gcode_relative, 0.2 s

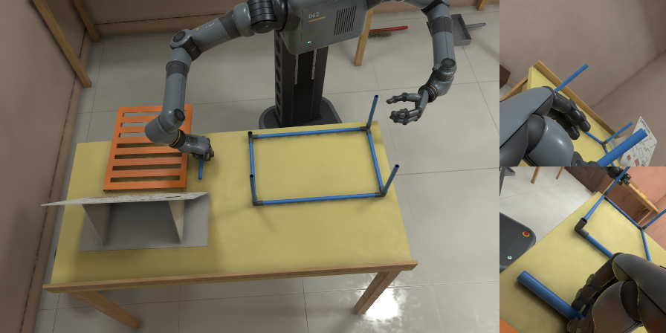R 317 -540 798, 1 0 -100, 27 96 1, 8, tips 17 30 124, 24 55 125, 6 54 124, -13 41 58. L 421 115 903, -24 -97 1, -97 24 -1, 39, tips 17 -19 123, 26 -75 125, 6 -75 125, -13 -40 66. Base. Camera 1135 -541 2051, -50 10 -86, 30 95 -6

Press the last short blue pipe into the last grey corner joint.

T1 G91 G1 X-0.5 Y0.7 Z20.2 A0.2 B0.4 C-0.5 S0.0
T2 G91 G1 X0.0 Y0.0 Z0.0 A0.0 B0.0 C0.0 S39.7
M100 (base) 0.0 0.0 0.1
